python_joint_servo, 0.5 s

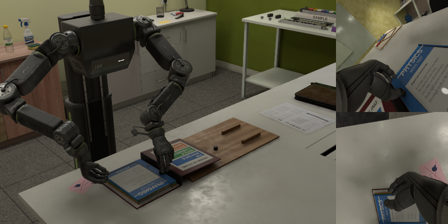R joints 29 64 -47 94 -102 49 -24, 539 -318 109, 70 61 -38, -28 -25 -93, 18, tips 12 24 105, 18 54 105, 4 55 105, -11 55 102, -23 57 92. L joints 61 5 -94 71 22 -57 75, 568 -87 63, 10 -2 -100, -97 24 -10, 26, tips 13 -20 104, 21 -58 106, 5 -58 105, -9 -34 55, -18 -33 50. Torso joints 753. Base. Camera 1676 -951 920, -71 58 -41, 64 77 -3
right.servo_j([0.514, 1.118, -0.820, 1.642, -1.776, 0.852, -0.420])
right.gripper.move(0.018)
right.move_thumb(0.012, 0.024, 0.105)
right.move_index(0.018, 0.054, 0.105)
right.move_middle(0.004, 0.055, 0.105)
right.move_ring(-0.011, 0.055, 0.102)
right.move_little(-0.023, 0.057, 0.092)
left.servo_j([1.073, 0.086, -1.638, 1.241, 0.381, -0.994, 1.304])
left.gripper.move(0.026)
left.move_thumb(0.013, -0.020, 0.104)
left.move_index(0.021, -0.058, 0.106)
left.move_middle(0.005, -0.058, 0.105)
left.move_ring(-0.009, -0.034, 0.055)
left.move_little(-0.018, -0.033, 0.050)
torso.move(0.753)
base.move(0.000, 0.000, 0.000)

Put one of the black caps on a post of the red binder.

right.servo_j([0.521, 1.106, -0.821, 1.624, -1.772, 0.859, -0.431])
right.move_thumb(0.012, 0.023, 0.104)
left.servo_j([1.025, 0.049, -1.652, 1.138, 0.298, -0.919, 1.336])
left.move_thumb(0.013, -0.019, 0.104)
left.move_little(-0.018, -0.034, 0.049)
